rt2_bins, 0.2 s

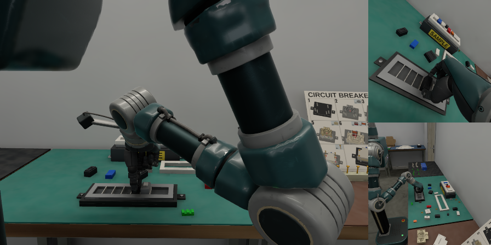R 368 -70 41, 0 1 -100, 100 0 0, 21, tips 15 21 124, 15 71 125, 7 45 63, -10 42 56, -22 41 51. Base. Camera -224 -176 309, 98 -1 -19, -1 -100 2

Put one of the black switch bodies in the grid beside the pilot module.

0 127 129 128 128 128 130 239 128 128 128 128 128 128 128 128 128 128 128 128 128 128 128 128 128 128
